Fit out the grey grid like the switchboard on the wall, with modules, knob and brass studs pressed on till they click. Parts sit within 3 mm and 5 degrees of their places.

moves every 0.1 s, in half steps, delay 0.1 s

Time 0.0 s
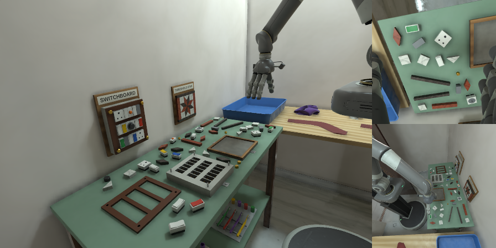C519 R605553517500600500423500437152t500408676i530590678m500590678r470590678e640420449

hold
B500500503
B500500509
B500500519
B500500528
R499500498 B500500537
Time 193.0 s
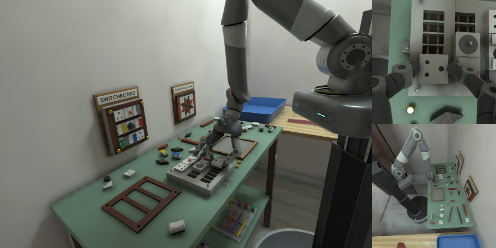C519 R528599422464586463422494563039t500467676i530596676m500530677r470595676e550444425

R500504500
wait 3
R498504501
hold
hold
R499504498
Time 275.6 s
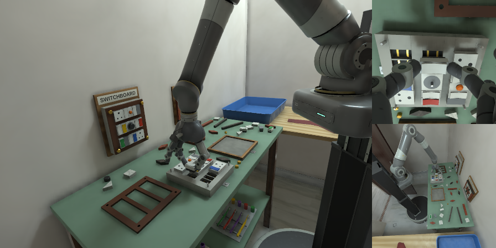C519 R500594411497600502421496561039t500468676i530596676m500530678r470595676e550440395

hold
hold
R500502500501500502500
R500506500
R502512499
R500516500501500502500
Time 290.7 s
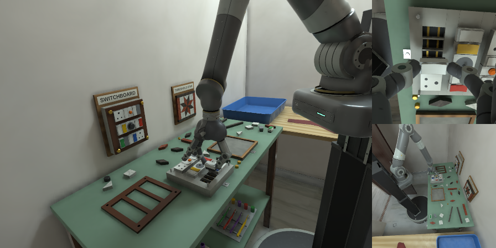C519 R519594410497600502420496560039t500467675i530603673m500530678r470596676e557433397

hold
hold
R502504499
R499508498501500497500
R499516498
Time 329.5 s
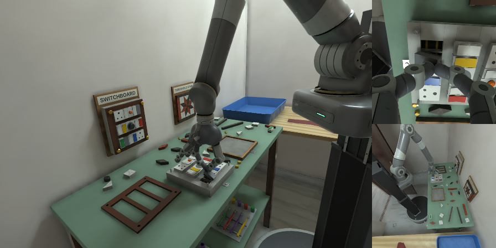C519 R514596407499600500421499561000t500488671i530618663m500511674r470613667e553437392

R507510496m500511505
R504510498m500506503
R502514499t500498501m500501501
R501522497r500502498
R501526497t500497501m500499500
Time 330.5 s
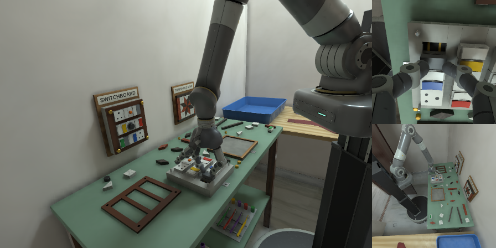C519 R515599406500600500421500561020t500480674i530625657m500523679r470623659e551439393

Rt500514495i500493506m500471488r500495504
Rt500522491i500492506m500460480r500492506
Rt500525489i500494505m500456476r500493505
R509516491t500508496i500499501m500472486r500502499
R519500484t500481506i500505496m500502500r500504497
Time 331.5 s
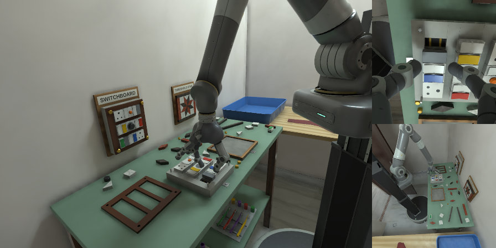C519 R517591408499600501423499564049t500464676i530625657m500537678r470622660e560431391

R566478577499528498500r500502498
R575492586501532497500
R578498586502532499500m500499500
R578500586502534499500
R578500586502534499500
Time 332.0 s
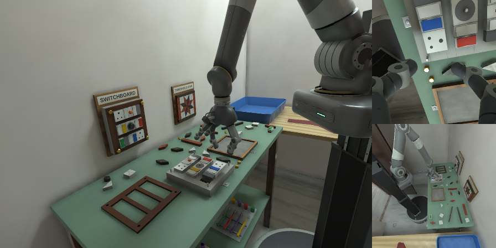C519 R537586430500600501444499583052t500462676i530625657m500537678r470624657e567426405

R578502586501532497500
R577502585501532497500
R575500586502534499500
R578500586502534499500
R578502586502532499500
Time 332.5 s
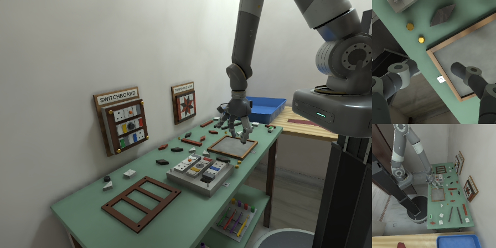C519 R558586454501600501474499596052t500462676i530625657m500537678r470625657e573424422

R578502586502532499500
R578500586502534499500
R578500586502534499500
R576500587502532499500
R578500586504532498500
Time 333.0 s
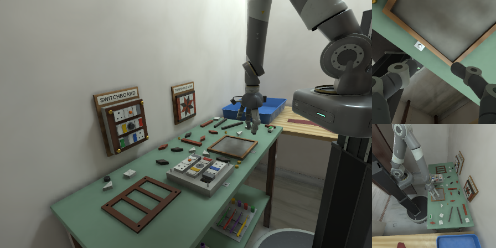C519 R580586478501600501505499600052t500462676i530625657m500537678r470625657e579427439

R578500586504534498500
R577500585502534499500
R575500586502532499500
R576500587503532501500
R577500585503532501500
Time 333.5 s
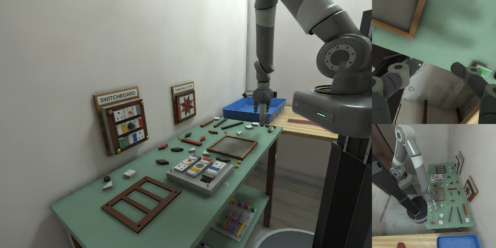C519 R602586502502600502537498593052t500462676i530625657m500537678r470625657e584433454

R576502583504532498500
R568506576504530498500
R556512564503524501500
R539526543503516501500
R520536523502510499500
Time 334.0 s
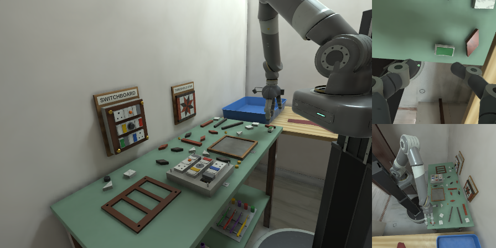C519 R620588522502600503560497580052t500462676i530625657m500537678r470625657e588443468

R506530508
R500520500
hold
R500502500
hold
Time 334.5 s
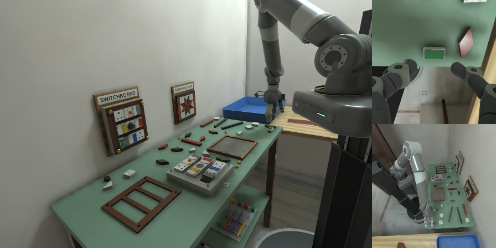C519 R622594524502600503563496578052t500462676i530625657m500537678r470625657e588447472

hold
R500506500
R500514500
R500528500
R501540502500498500500
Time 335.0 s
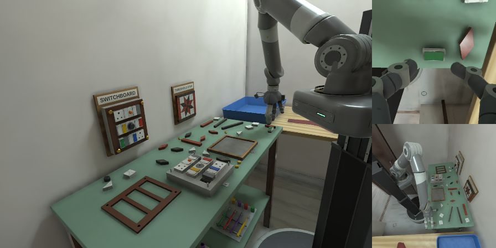C519 R622598524502600503563496578052t500462676i530625657m500537678r470625657e589449473

R501544502
R501542502
R502532499
R500518500
R500506500
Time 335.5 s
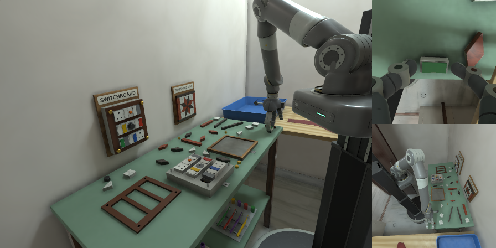C519 R622607525503600503562496579052t500462676i530625657m500537678r470625657e590455479

hold
R500500500
hold
Rt500504500m500496500
R500500500t500505500m500490500
Rt500505500m500495500
R502502499t500505500m500495500
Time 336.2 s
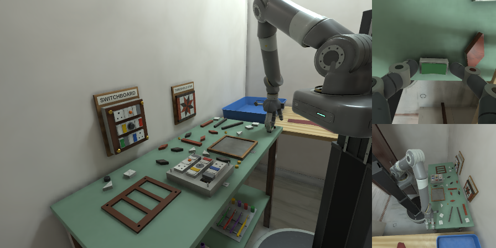C519 R622608525503600503562496579044t500465676i530625657m500532678r470625657e590455479

Rt500503499i500499501m500497499
R500504500t500507498i500495505m500489497r500495504
Rt500511497i500493506m500481494r500493506
R500496500t500512497i500493506m500480494r500493506
R499484498t500512497i500492506m500480494r500492506
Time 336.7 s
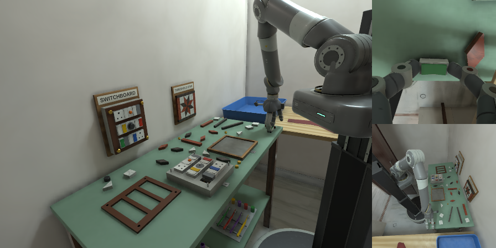C519 R622608525503600503562496579040t500467676i530620661m500530678r470620661e591455479

R499466498t500513497i500492506r500492506
R499450498i500492506r500492506
R497434495500498500500i500492505r500492505
R489426487500496500500i500492505r500492505
R465434461500486500500i500493504r500492505
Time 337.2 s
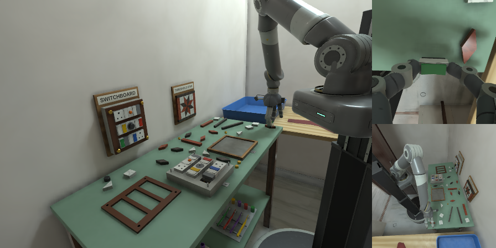C519 R622595524502600504561496579039t500467676i530608670m500530678r470608669e589445470

R441454435497476499500i500493504r500492505
R430476421497472499500
R425492414498470501500i500495503
R425498414498468501500
R423500415497468499500
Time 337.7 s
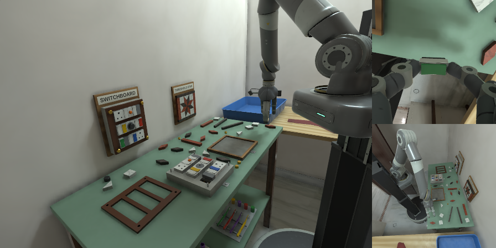C519 R604586505501600504540496591039t500467676i530600674m500530678r470599675e585432453

R422502414497468499500
R425502414498468501500
R425500416498468501500
R425498414498470501500
R422500414498470501500
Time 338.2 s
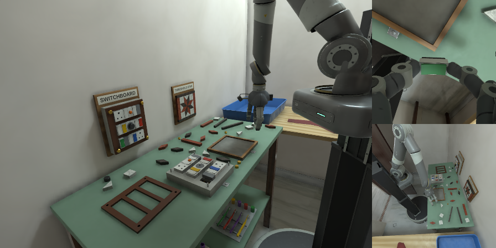C519 R583586481501600503510497599039t500467676i530599675m500530678r470599675e580426438

R423500415498468501500
R425500416498468501500
R425500414498470501500
R425500414500470500500
R425500414500468500500
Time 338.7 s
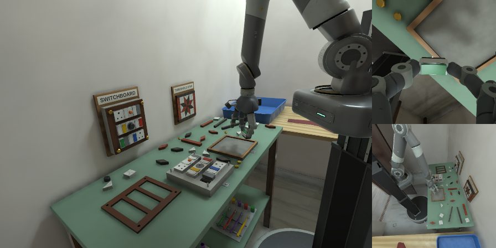C519 R562586457500600503481497598039t500467676i530599675m500530678r470599675e573424422

R425498414499468503500
R423498415499468503500
R423500415498470501500
R423500415498470501500
R424498417500468500500
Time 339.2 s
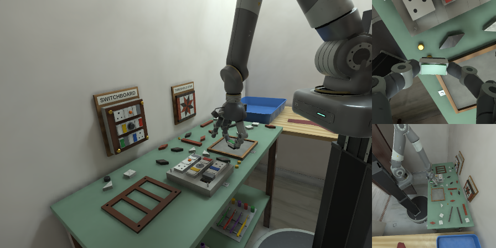C519 R541587433499600503452497588039t500467676i530599675m500530678r470599675e567426404

R425498416500468500500e483514433
R425500414499470503500e485516438
R425502416499470503500e486516449
R434506425500472500500
R444510436500476500500
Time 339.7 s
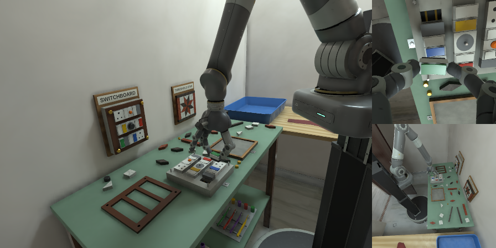C519 R520587410498600503428496569039t500467676i530599675m500530678r470599675e562431387

R460522455499484503500
R476532474499490503500
R489528492
R497518499
R501508502
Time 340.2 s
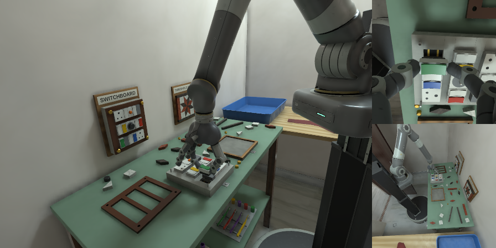C519 R512593401497600503421496561039t500467676i530599675m500530678r470599675e556436384

hold
R500500500
hold
hold
R500502500
R498504501
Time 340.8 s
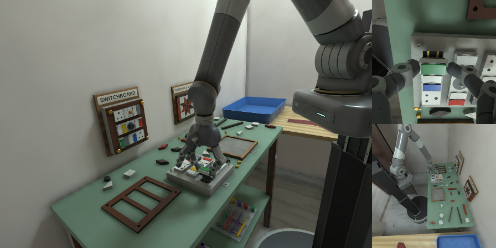C519 R512594401497600503421496561039t500467676i530599675m500530678r470599675e555436384

R498510501
R499516498499498498500
R500522500
R500524500
R500522500
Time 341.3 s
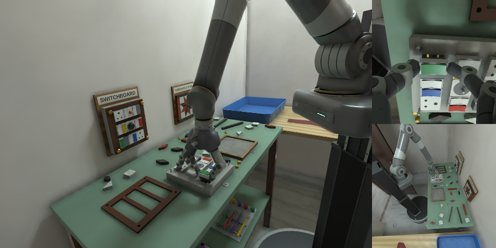C519 R512599401498600502420497560039t500467676i530599675m500530678r470599675e552440385

R500518500
R500512500
R500508500
hold
hold
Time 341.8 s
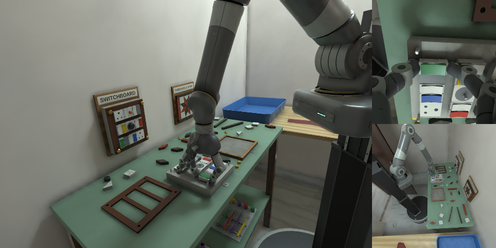C519 R512601401497600503420496560039t500467676i530599675m500529677r470599675e550441386

Rt500510498m500486497
R500504500t500503499m500495499
R500502500t500499500m500501500
Rt500498500m500502500
R500500500t500497500m500504500
R502498499
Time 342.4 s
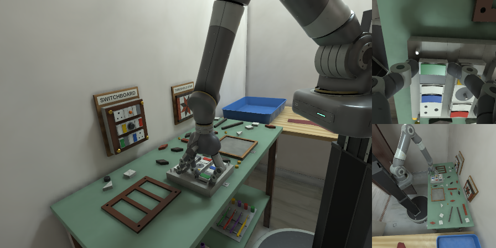C519 R512601401497600502420496560043t500464676i530599675m500530677r470599675e550441386

R502494499t500498500
R500488500m500503501
R501478502m500502500
R501474502i500513492r500512492
R499478503498502496500i500519488m500501500r500519488
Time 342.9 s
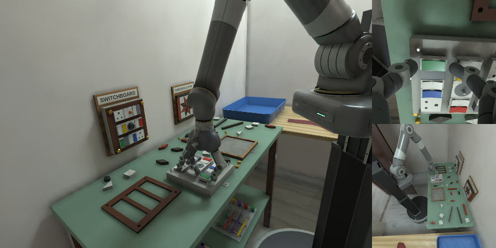C519 R512597401497600502420497560048t500463676i530600674m500534677r470601674e553438385

R499484503496502495500i500519487r500519487
Ri500512491m500501501r500514490
R500498500499500498500i500506495
R499500498i500509492r500508493
Rr500505496
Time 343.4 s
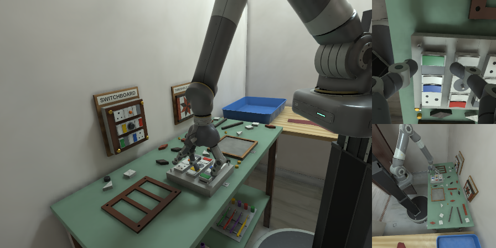C519 R512595401500600500421500561050t500463676i530619662m500535678r470620661e554437386

Rt500504500i500506495m500496500r500504496
Rt500512500m500488500
R500502500t500512500m500488500
R500504500t500512500m500487500
Rt500504499m500493498
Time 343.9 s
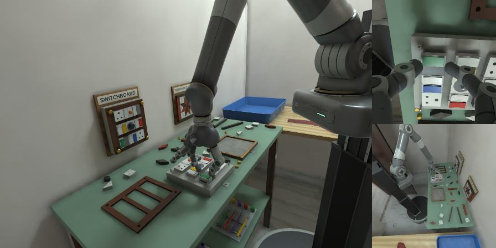C519 R512595401500600500421500561027t500473676i530625657m500524678r470624657e554438386

R500502500t500518494i500497502m500474489r500495504
R500502500t500505500i500500499m500496500r500501500
R500502500i500501499
R500502500t500504499i500501500m500497500r500501500
R500502500t500520491i500496504m500471485r500493506
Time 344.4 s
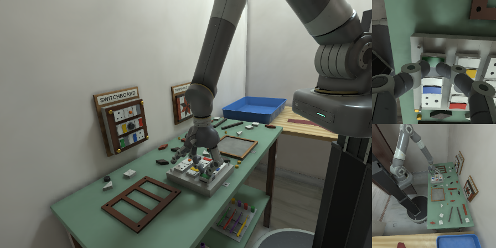C519 R512596402500600500421500561009t500482675i530625656m500514677r470625657e553438386

R500502500t500499501i500499500m500503501r500499500
R500502500i500501499r500502498
R500502500r500505496
R500504500r500505496
R500506500r500505496
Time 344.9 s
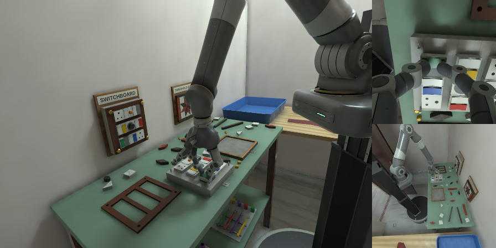C519 R512597401500600500421500561010t500482675i530623659m500515677r470622659e553439386

R500512500m500503501
R500520500r500502498
R499526498m500504502
R499530498m500505503
R500528500m500503502
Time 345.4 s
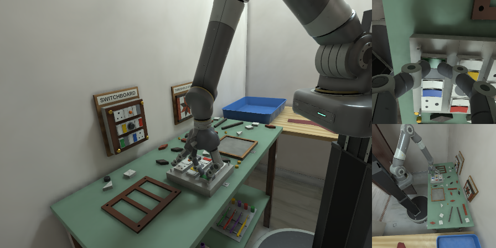C519 R512598402500600500421500561010t500483674i530623658m500516677r470625657e551440387

R498530501t500503500i500499500m500493498r500496503
Rt500509497i500496503m500485494r500493506
Rt500515494i500493506m500476489r500493506
Rt500514495i500493505m500479490r500492506
Rt500494505i500505496m500511505r500505496
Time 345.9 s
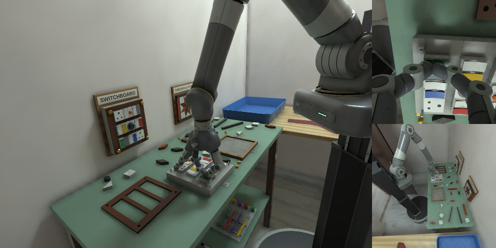C519 R513599401501600499421502561000t500487671i530614666m500505673r470618663e550441387

R491522504t500486506m500517505r500507494
R491516504t500477506i500510492m500522505
R495508503t500475505i500506494m500521503
R497488499t500475505m500520503r500503497
R496464500501498502500t500489502i500503497m500518503
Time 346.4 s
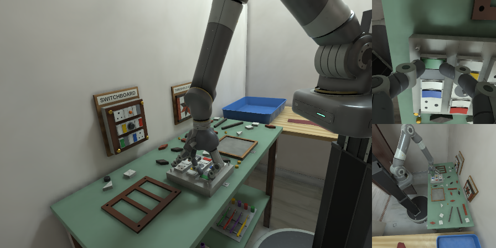C519 R511598401500600500421500561037t500466677i530621660m500526677r470621660e552439387

R470454506504486505500t500502499i500505496m500507501
R437460509508472507500t500507498i500505496m500498500
R411478510513462509500t500507499i500504496m500495500
R395492514516456510500i500501499m500495500r500504496
R390498516518452509500i500501499
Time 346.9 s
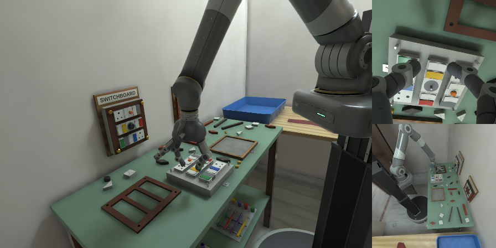C519 R493589404493599508407490536038t500469676i530623659m500529678r470622660e553440383

R390500516520452508500t500501500i500503497
R389502514521452507500i500503497r500503497
R388502513521452507500
R387502515523454506500r500503497
R388500517525454506500
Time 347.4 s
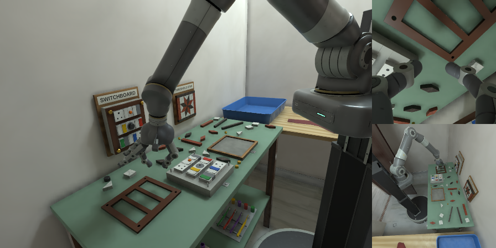C519 R462589409481596521402483489035t500469676i530623659m500528678r470621660e543453379

R389500514525454506500
R389502514526454503500r500503497
R388504517527454500500
R391504518527456500500
R402508515525462501500r500503497
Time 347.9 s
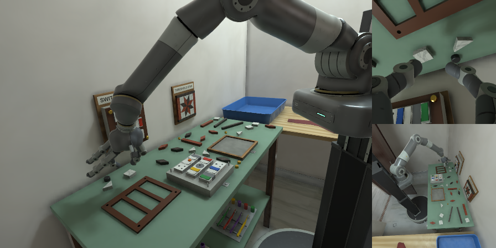C519 R431590413470589533417492445035t500469676i530623659m500528678r470620661e532471379

R417514512522468500500
R442528509516478501500
R466538508510488502500r500503497
R482532509505494502500
R491520509r500503497
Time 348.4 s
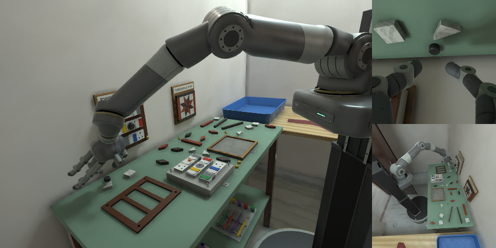C519 R416596416464585538428501431035t500469676i530623659m500528678r470618663e527488381

R498510505r500503497
hold
hold
hold
R496504502r500506495
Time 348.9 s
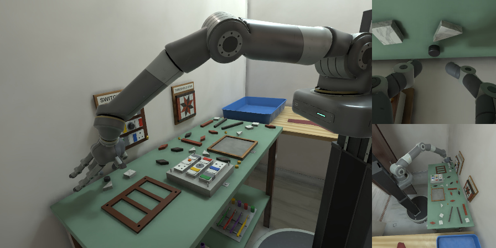C519 R416598416463585538428500431035t500469676i530623659m500528678r470615665e526489382

R495510504
R491520509
R486526513r500505496
R485534519r500505496
R481538520r500505496
